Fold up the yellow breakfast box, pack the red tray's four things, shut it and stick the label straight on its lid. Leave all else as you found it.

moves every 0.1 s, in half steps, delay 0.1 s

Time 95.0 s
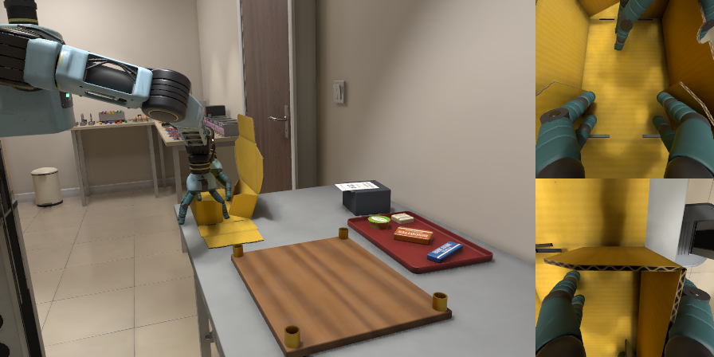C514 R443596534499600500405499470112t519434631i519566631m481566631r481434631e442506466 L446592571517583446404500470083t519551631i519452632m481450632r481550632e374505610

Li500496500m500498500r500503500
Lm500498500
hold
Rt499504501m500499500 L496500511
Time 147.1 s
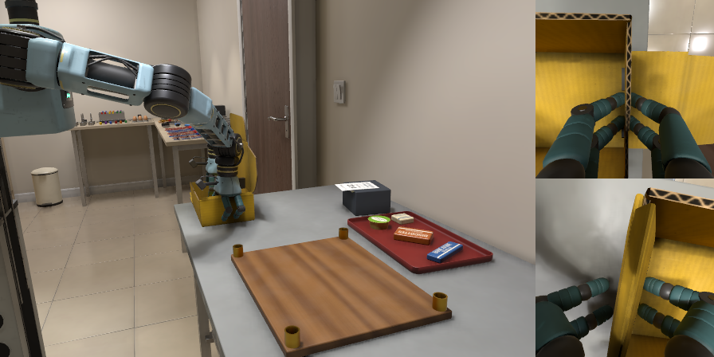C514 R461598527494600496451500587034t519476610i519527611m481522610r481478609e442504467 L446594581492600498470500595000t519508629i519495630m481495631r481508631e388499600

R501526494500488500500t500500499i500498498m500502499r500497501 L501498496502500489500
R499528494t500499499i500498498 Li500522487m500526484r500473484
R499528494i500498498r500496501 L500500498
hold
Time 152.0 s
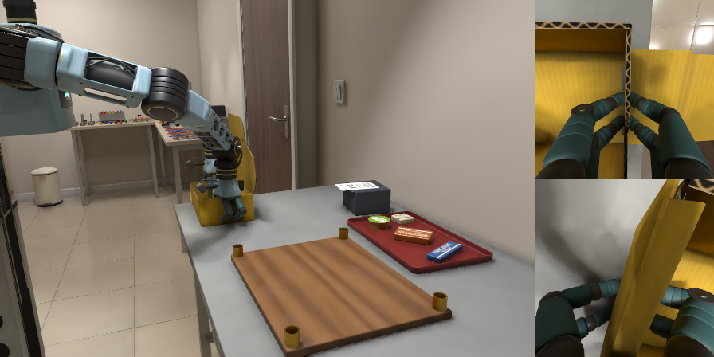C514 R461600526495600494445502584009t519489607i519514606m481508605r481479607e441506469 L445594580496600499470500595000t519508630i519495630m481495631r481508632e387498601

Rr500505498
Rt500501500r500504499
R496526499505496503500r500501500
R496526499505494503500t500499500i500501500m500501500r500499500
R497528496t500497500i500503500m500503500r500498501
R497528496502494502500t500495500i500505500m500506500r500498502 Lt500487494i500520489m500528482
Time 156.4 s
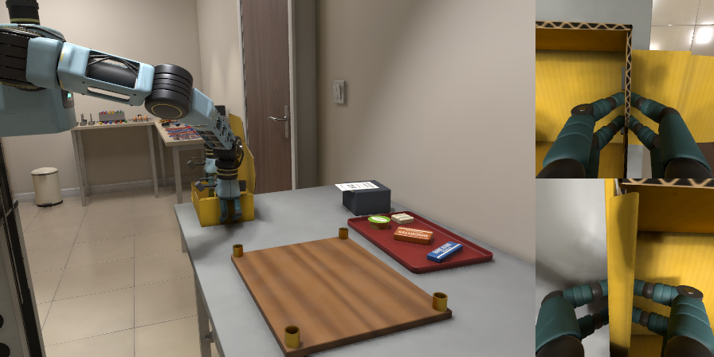C514 R462599526495600497468501595002t519488610i519506608m481505609r481486608e442504466 L446594580496600499470500595000t519508630i519495630m481495631r481507632e386498602

R499506496485502497500
hold
hold
R500504498i500484482m500485485r500512490
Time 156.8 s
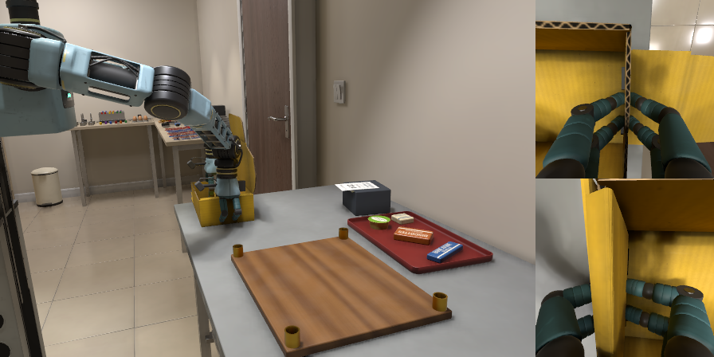C514 R462599526496599490468508594002t519488610i519506607m481505608r481486607e441505470 L446594580496600499470500595000t519508630i519495630m481495631r481507632e386498602

hold
hold
R498506500503496504500t500517485i500485484m500486487r500510492 Li501519490
R498508502507488505500t500515488i500488488m500489491r500506495
R497512505511482506500t500513490i500490490m500492493r500503497
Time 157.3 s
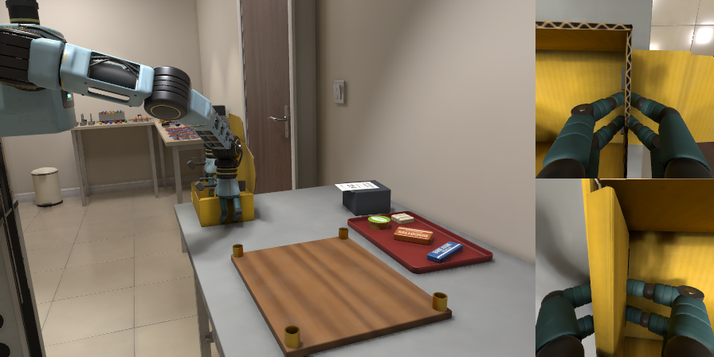C514 R462599526496599491466507594002t519489610i519507607m481505608r481486607e441505469 L446594580496600499470500595000t519508630i519495630m481495631r481507632e386498602

R495514505514480507500t500512491i500491492m500494495r500501498e502508491
R495516505511480506500t500511492i500492493m500496497r500501499
R497518505509482504500t500510494i500492495m500495495
R496522503507484503500i500493496r500502499
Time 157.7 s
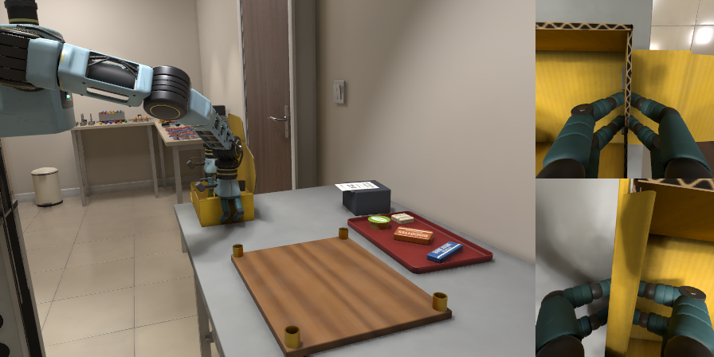C514 R461599526495600495457502590003t519489609i519508607m481503606r481482608e441505468 L446594580496600499470500595000t519508630i519495630m481495631r481507632e386499602

R498522502505486503500t500509495m500497497
R498526500503486504500i500493496r500503499 L502502500
R498526500503486504500r500503499
R498528500i500494496m500499499
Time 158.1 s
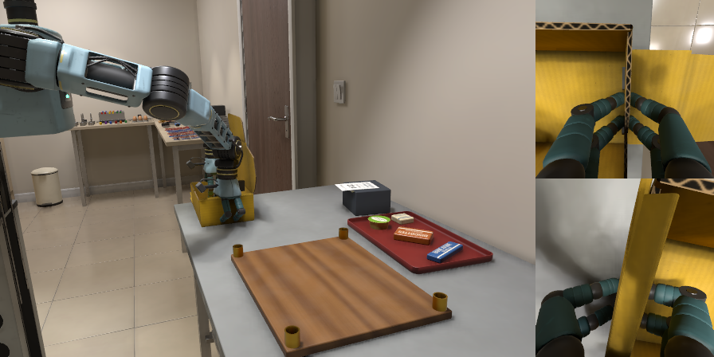C514 R461600527495600495451502587003t519489609i519508607m481502605r481480608e441505469 L446594580497600499470500595000t519508630i519495630m481495631r481507632e387499602

hold
Rr500504499
hold
hold
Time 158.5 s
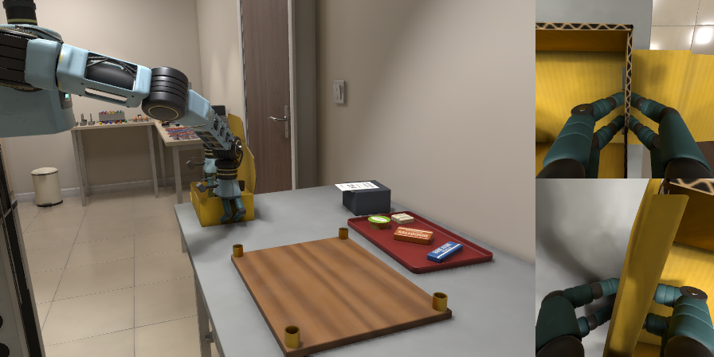C514 R461600527495600494449502586003t519489609i519509607m481502605r481479608e441505469 L446594580497600499470500595000t519508630i519495630m481495631r481507632e387499602

Rt500508496 Lt499488494m501529480r501471481
hold
R500526500504496501500t500504498i500497498r500502499
Rt500501500i500501500r500500499
R500526500504494501500t500498500i500502500m500502500r500498500
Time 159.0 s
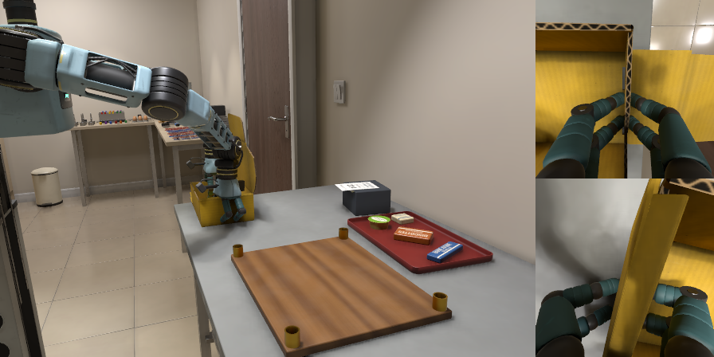C514 R461600527495600495449502586004t519488609i519509607m481502605r481479608e441505469 L446594580497600499470500595000t518508630i519495630m481495631r481507632e387499602

Rt500496500i500504500m500505500r500497501
R498524498503492504500t500493499i500509501m500514502r500496503
Rt500493499i500509501m500515503r500496503
R499524496i500507501m500512503r500496503
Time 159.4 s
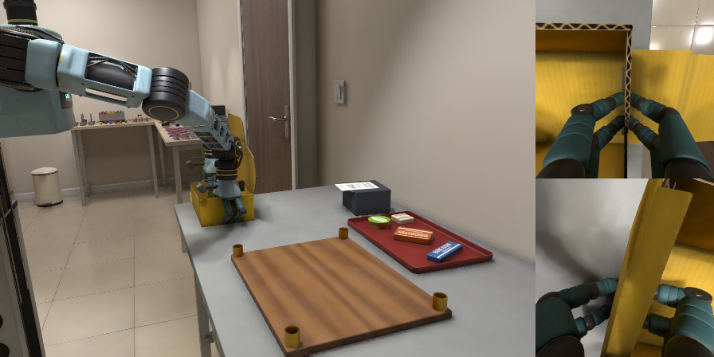C514 R461600527495600496447501585016t519483609i519515608m481509606r481475610e441506469 L446594580496600499470500595000t518508630i519495630m481495631r481507632e386499602

R499524494500494502500t500499500i500503501m500507502r500497502
Rm500504502
hold
hold
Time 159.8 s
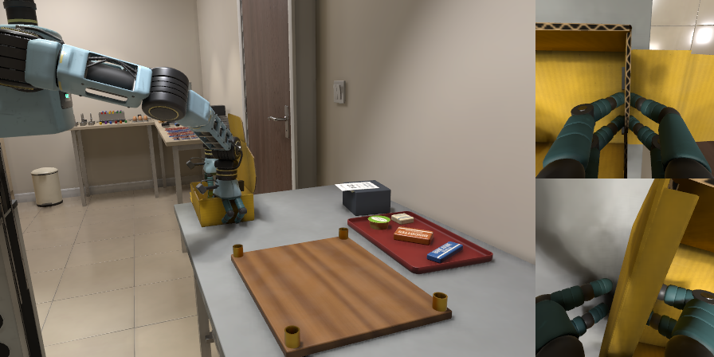C514 R461600527495600496446501584023t519480609i519519609m481519609r481472613e441506469 L446594580497600499470500595000t518508630i519495630m481495631r481507632e386499602

hold
R500506490501512504500t500505500i500495500m500495500
R501488485501526504500
R501482485498532509500t500505500i500495500m500495500
R502480487497528513500t500505500i500495500m500495500
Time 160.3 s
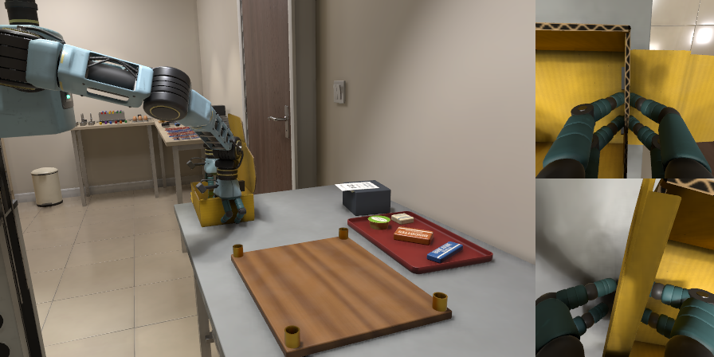C514 R462599526493600496455501589014t519485609i519515609m481515609r481472613e442505467 L446594581496600499470500595000t518508630i519495630m481495631r481507631e386499602

R498482492495522517500t500505500i500495500m500495500
R497484495494518520500t500505500i500495500m500495500
R498486498492518520500i500501500m500495500
R498488498492516520500t500499500i500501500m500495500
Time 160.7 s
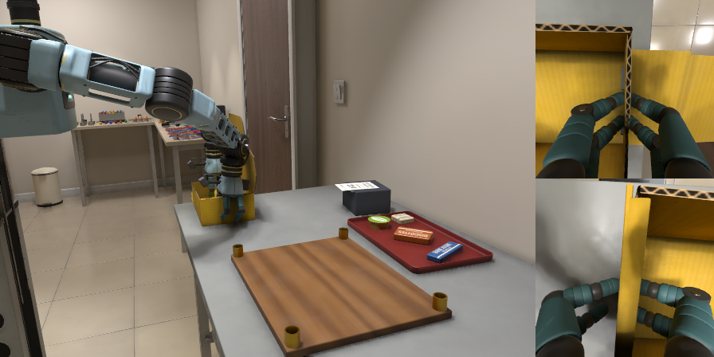C514 R462597525483598494465500594006t519489610i519512610m481510609r481472613e442506468 L446594580496600499470500595000t518508630i519495630m481495631r481507631e386498602

R498492498495512515500t500501499i500498499m500500499r500501500
Rt500505496i500493496m500496496r500507497
Rt500508494i500489493m500492493r500512495
Rt500509493i500489492m500489491r500514493
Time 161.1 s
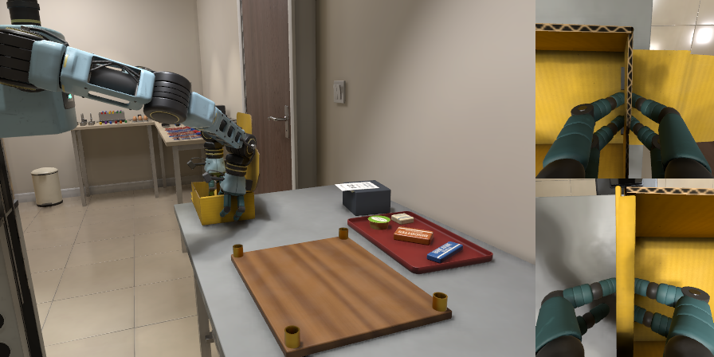C514 R461596525477597493470500595004t519489609i519510608m481509609r481477611e440507470 L446594580496600499470500595000t518508630i519495630m481495631r481507631e386498602

Rt500508494i500491493m500490492r500509495
Rm500491493r500504499
Ri500492494
hold
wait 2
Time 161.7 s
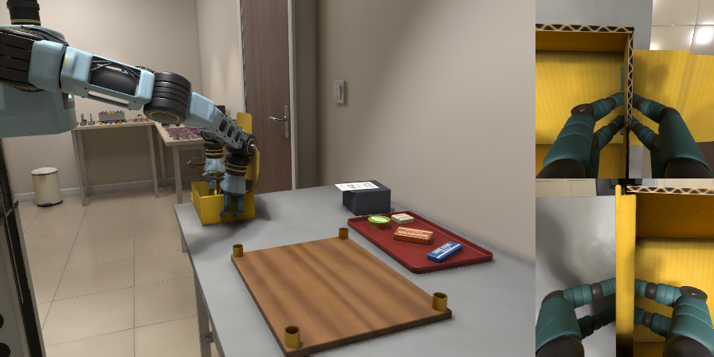C514 R461596525477597493469500595004t519489609i519509608m481508608r481485607e440507470 L446594580497600499470500595000t518508630i519495630m481495631r481507631e386498602

hold
R497496495
R496496493
hold
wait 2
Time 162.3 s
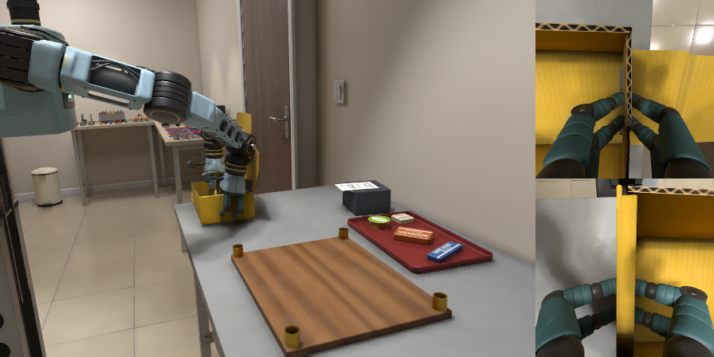C514 R461595525477597493469500595003t519489609i519509608m481508608r481485607e441507469 L446594580497600499470500595000t518508630i519495630m481495631r481507631e386498602

Lt501488495m500529479
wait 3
Lt499488495i500518491m500525484r500475485
Lt499497500i500509497m500519490r500481490
Lt500518505i500484505m500491503r500508503
Lt500539505i500456505m500464505r500534505
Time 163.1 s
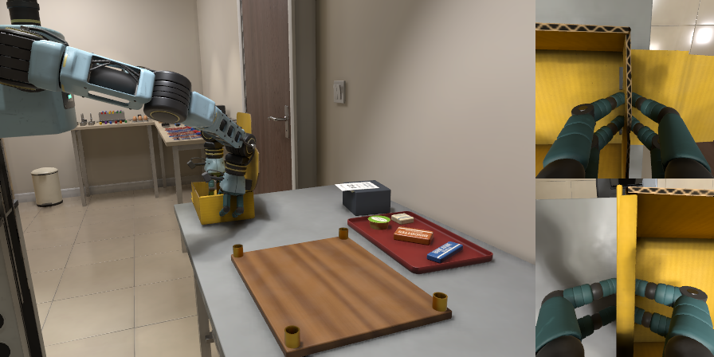C514 R461595525477597493469500595003t519489609i519509608m481508608r481485607e441507469 L446594580496600499470500595002t518512632i519494631m481494631r481508632e386498602

Lt500551500i500446502m500444501r500555500
Lt500539496i500459498r500548498
Lt500523495i500470494m500468497r500534494
Lm500473492
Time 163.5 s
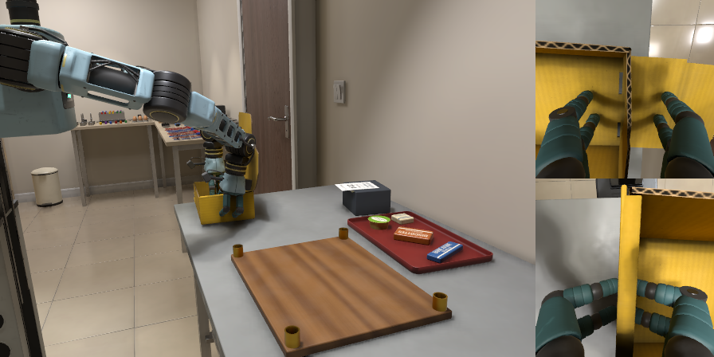C514 R461595525477597493470500595003t519489609i519509608m481507608r481485608e441507469 L446594580497600499470500595103t519562632i519443634m481445635r481559633e386498602

Lm500480493
L498492498t500495500i500503499m500496497r500496499
R497500496i500492495m500493495r500501499 L497464505t500488500i500511500m500512500r500489500
R497502496 L494432509i500511500r500488500
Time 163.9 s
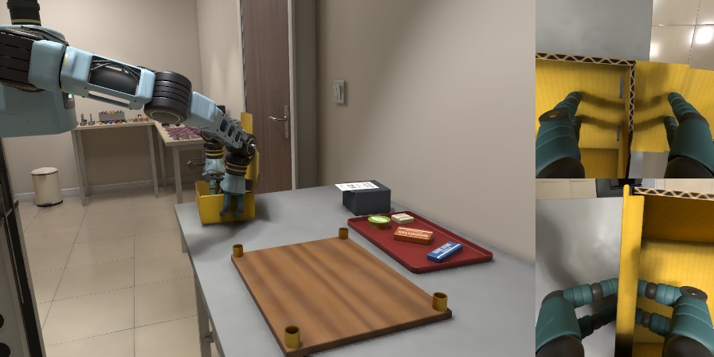C514 R461595525476597493470500595003t519489609i519509608m481507608r481485608e441507469 L446593580497600499470500595104t519560632i519440632m481435630r481560631e386498602

R498504498 L495406515t500490500i500511500m500514501r500489500e481448526
R498506498 L490400520t500489499i500510499m500513500r500489499e479442527
L486418540t500489496i500510498m500513498r500489497e466458531
R497504496 L480448561498500498500t500489490i500511492m500512492r500489491e456478535
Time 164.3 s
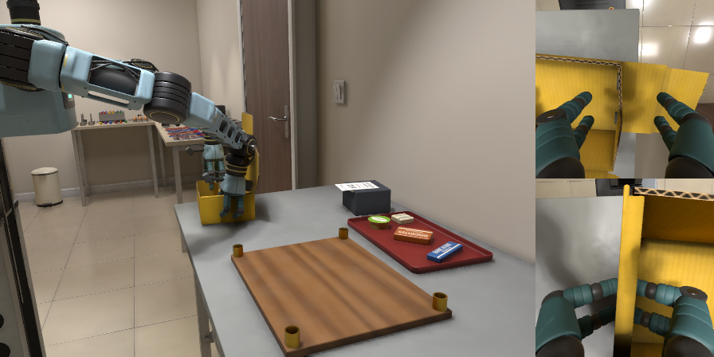C514 R461596525476597493470500595003t519489609i519509608m481506608r481484608e440507470 L445579584497600499470500595076t519545630i519453631m481452631r481547631e382490607

Re498500509 L474486581495502497500t500483482i500514485m500515485r500485484e454498536
L472516591493502495500i500516483m500515484r500485484e457508529
L471534598493502495500t500499500i500505499m500505499r500495499e458518525
L469544598493500495500t500499498i500503496m500503496r500497496e463522520
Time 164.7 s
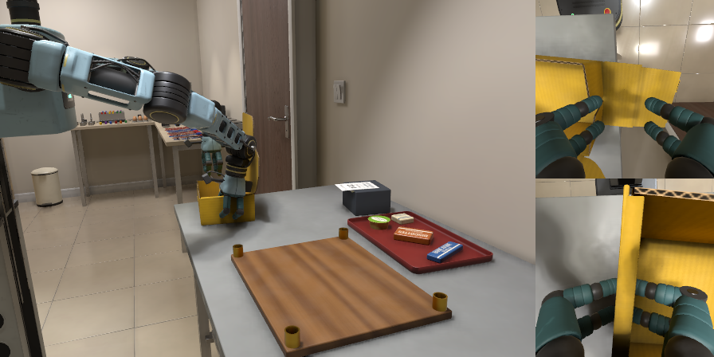C514 R461597525476597493470500595003t519489609i519509608m481506608r481484608e440507470 L442579597499600496471504596046t519530615i519468617m481468617r481531617e375490612

L470548596495500495500t500497498i500501499m500502499r500498499e466528515
Rm500494495r500502498 L472552591495500495500t500491494i500509495m500509495r500491495
L474560575t500498497i500503495m500503495r500497496
L481566557t500499499i500502498m500502498r500498498
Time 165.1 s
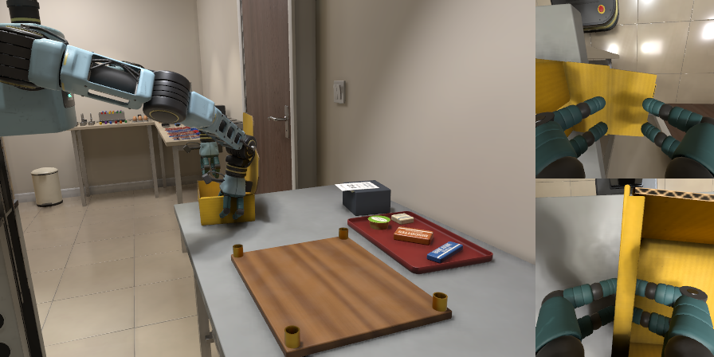C514 R461597525476597493470500595003t519489609i519509608m481506608r481484607e440507470 L438587611501600492471508595037t519526613i519473615m481473615r481526615e370494615

L487562535500500498500t500496497i500507496m500507496r500493496
L492550520t500502500i500499499m500499499r500502499
L494532509i500499499m500498499
hold
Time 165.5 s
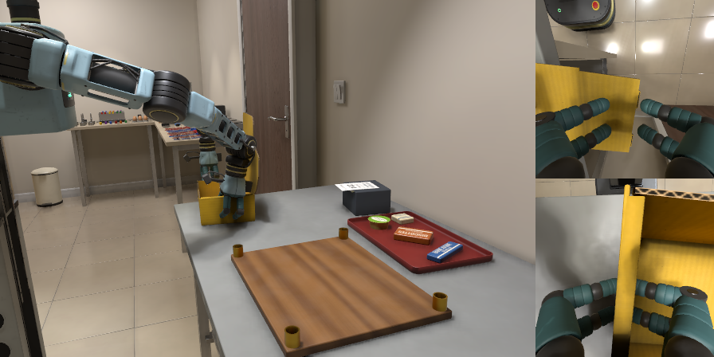C514 R461597525476597493470500595003t519489609i519509608m481506608r481484607e440507470 L436596616502600491471509595037t519527612i519474613m481474613r481526612e370500613

Lr500502500
hold
Ri500493496r500503498 L499498496
hold
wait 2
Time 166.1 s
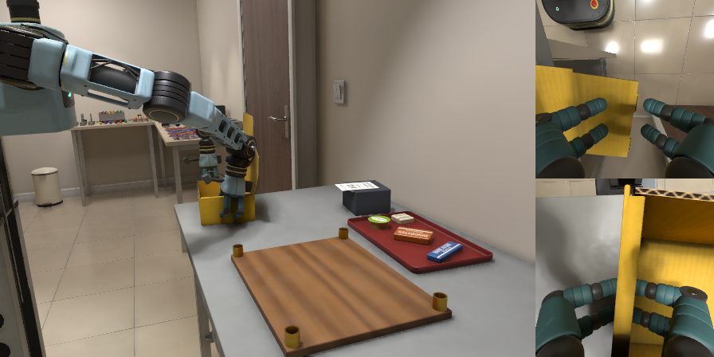C514 R461597525476597493470500595003t519489609i519509608m481506608r481484607e440507470 L436597616502600492471509595040t519528612i519472613m481472613r481528613e370500613

L497496496
L497494496
hold
L497496496
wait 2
R497498496500496498500 L493498495
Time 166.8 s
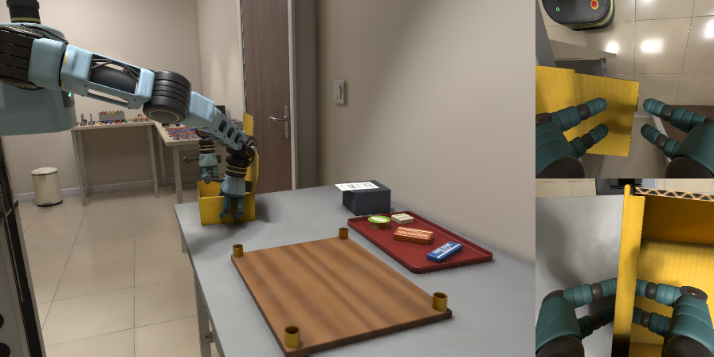C514 R461597525476597493470500595003t519489609i519509608m481506608r481484607e440507470 L436596616502600492471509595040t519528612i519472613m481472613r481528613e370500613

R495498497500492498500m500495496r500503497 L488498492500498500500
R493498495500488500500 L484498491
R491498496500486500500 L482498491500496500500
R491498496500486500500 L480498492
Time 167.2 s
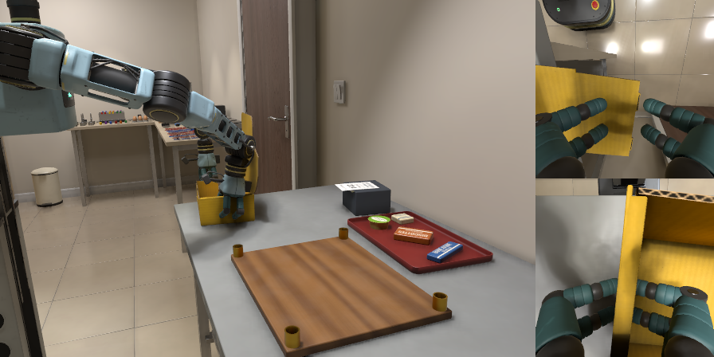C514 R461597525477597492466500594004t519489609i519509608m481506608r481484607e440507470 L434596615502600492470509595040t519528612i519472613m481472613r481528613e369499614

R491500496500486500500 L482498489500496500500
R493502495
R495506497 L491498494
R497510496
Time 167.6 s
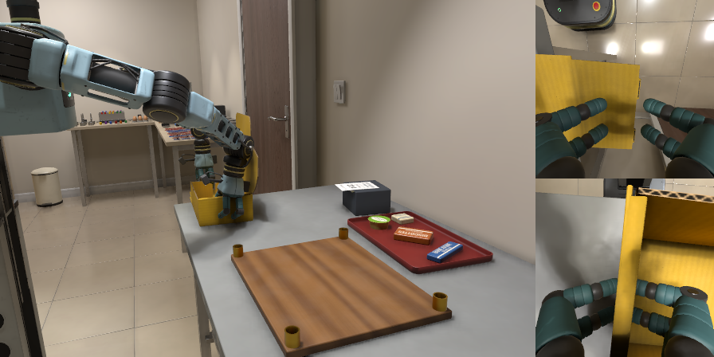C514 R460597524477597490460500592004t519489609i519509608m481506608r481484607e439507471 L432596614502600492469509595040t519528612i519472613m481472613r481528613e367499615

R497510496
R497508496
L500498498
hold
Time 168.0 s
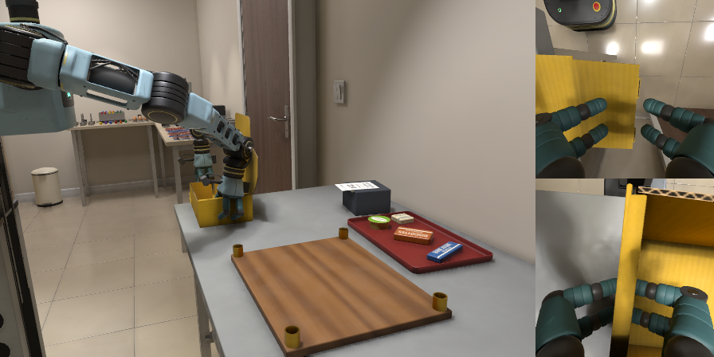C514 R460598524477597490460500592003t519490608i519509608m481505607r481484606e439507471 L432596614502600492469509595040t519528612i519472613m481472613r481528613e367499615

hold
R497506496500500500500
hold
Ri500493498m500496498 L502500500
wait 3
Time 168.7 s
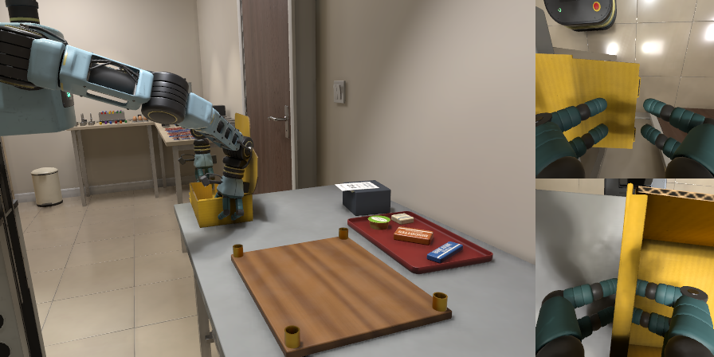C514 R460598524478597490460500592003t519490608i519509608m481506608r481484606e439507471 L432597614502600492469509595040t519528612i519472613m481472613r481528613e367499615

hold
L504508499500502500500
L508516500
L513524502500504500500
L513526503502504500500
L510520500
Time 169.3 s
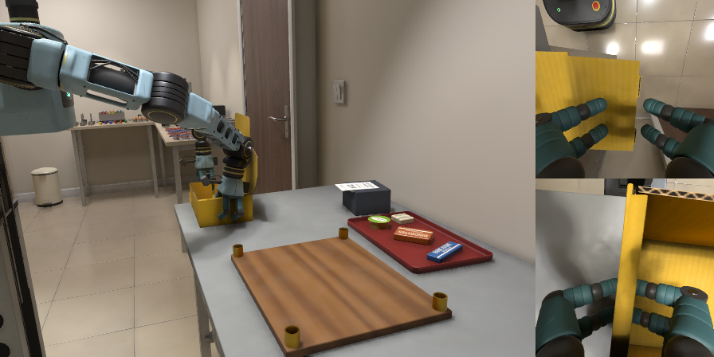C514 R460598524478597490460500592003t519490608i519509608m481506608r481484606e439507471 L433599615502600491470509595040t519528612i519472613m481472613r481528613e369501613

L507512496
L505504487
L506500478i500499500e511496496
L507498472e509494496
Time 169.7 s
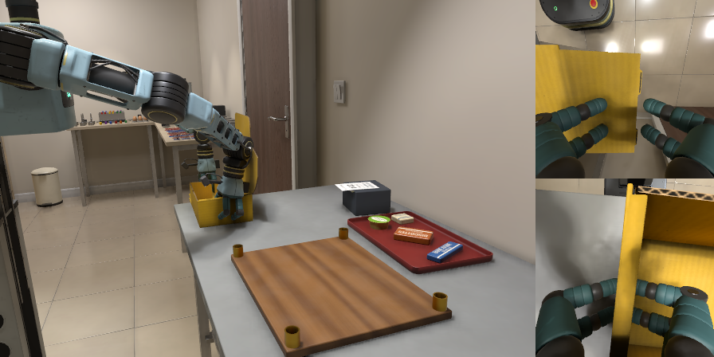C514 R460598524478597490460500592003t519490608i519509608m481506608r481484606e439507471 L434601614502600492471508595039t519528612i519473613m481472613r481528613e371502612

L507496472e509494496
L506486480e504490499
L503474487e499486504
L502462489e496478509
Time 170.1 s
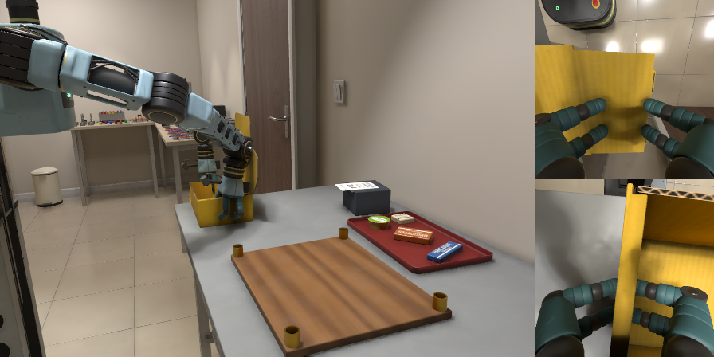C514 R460598524478597490460500592003t519490608i519509608m481506608r481484606e439508471 L435600611502600492471508595040t519528612i519472613m481472613r481528613e371501613

L504452489
L504446481
L507440474
L511440463
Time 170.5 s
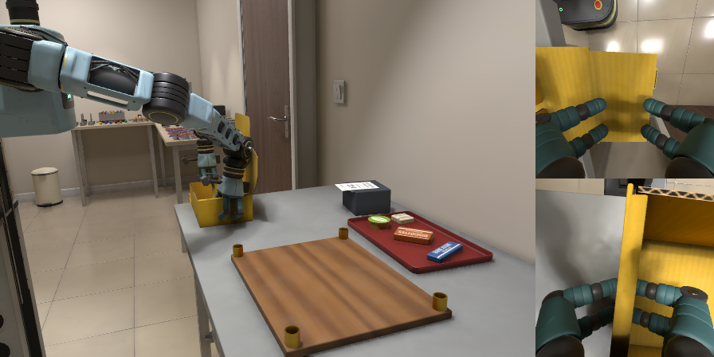C514 R460598524478597490460500592003t519490608i519509608m481505608r481484606e440508471 L436593609503600492471508595040t519528612i519472613m481472613r481528613e370496614

L513442453
L517450442
L518460437
L514474450
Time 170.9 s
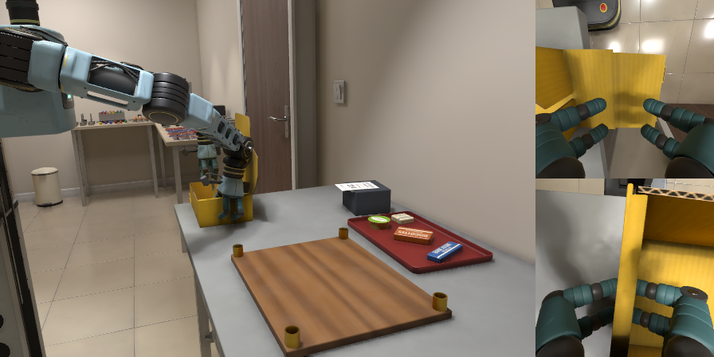C514 R460598524478597490460500592003t519490608i519509608m481506608r481484606e440508471 L438585602502600492471508595040t519528612i519472613m481472613r481528613e370493615

hold
hold
L500498498
L492506520e496500501
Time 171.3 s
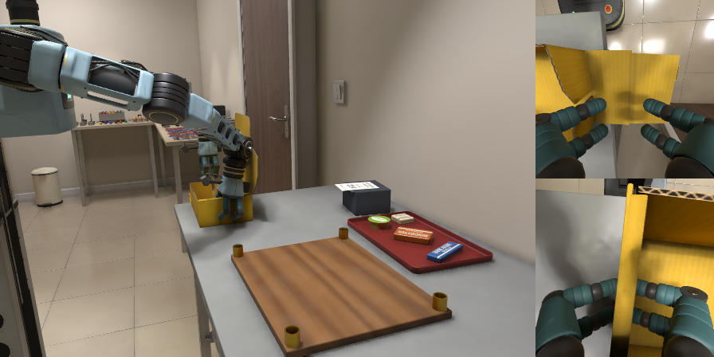C514 R460598524478597490460500592003t519490608i519509608m481506608r481484606e440508471 L440583597502600492471508595040t519528612i519472613m481472613r481528613e371492614

L484516544e489502504
L478522564
L478522572
L483514555
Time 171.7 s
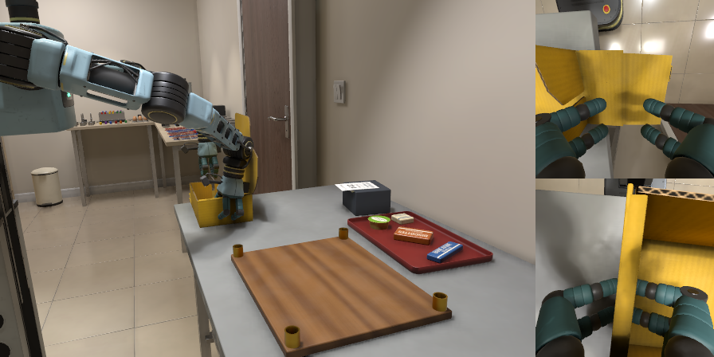C514 R460598524478597490460500592003t519490608i519509608m481506608r481484606e439507471 L437585604502600492471508595040t519528612i519472613m481472613r481528613e369493615

hold
hold
L498500502
hold
